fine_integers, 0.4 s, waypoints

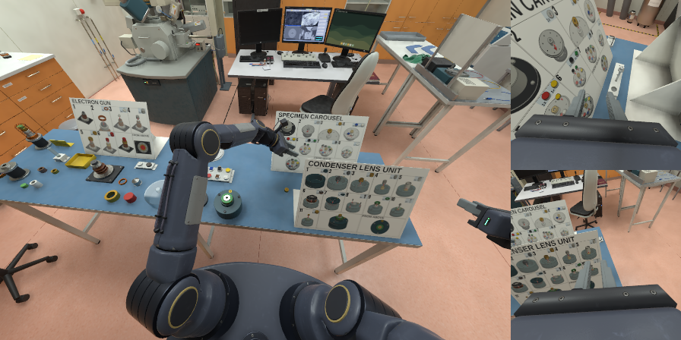R 316 -504 334, 81 -14 -57, -17 -99 0, 18. L 646 -106 162, 21 -77 -60, -97 -26 0, 40. Base. Camera 49 7 729, 63 7 -77, 11 -99 0
31555,-50396,33381,27042,-2324,14122,1762,64558,-10621,16217,19079,-14660,9600,3962,0,0,0

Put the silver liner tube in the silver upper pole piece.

31574,-50430,33320,27032,-2328,14135,1762,60021,-25760,15357,16556,-16725,8286,3962,0,3,-1
